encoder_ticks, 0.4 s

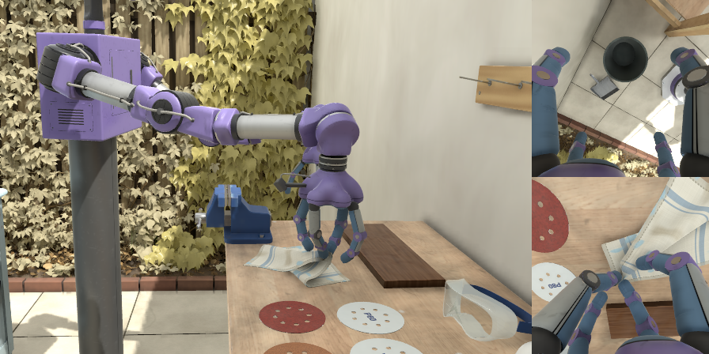R joints 70 20 23 46 -116 -35, 756 -517 956, 0 1 -100, 58 81 0, 0, tips 0 -11 180, 47 0 179, 0 9 178, -47 0 179. L joints 49 0 55 47 -131 137, 737 258 892, 0 0 -100, 0 -100 0, 195, tips 0 110 179, 110 0 179, 0 -110 179, -110 0 179. Camera 717 -1598 1354, -9 97 -22, 99 10 3
2843,2279,2310,2568,730,1655,0,0,-11,180,47,0,179,0,9,178,-47,0,179,2603,2048,2675,2587,561,3612,195,0,110,179,110,0,179,0,-110,179,-110,0,179

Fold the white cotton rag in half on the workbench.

2820,2276,2343,2556,763,1688,1,0,-9,179,47,0,179,0,5,175,-47,0,179,2603,2048,2675,2587,561,3612,195,0,110,179,110,0,179,0,-110,179,-110,0,179
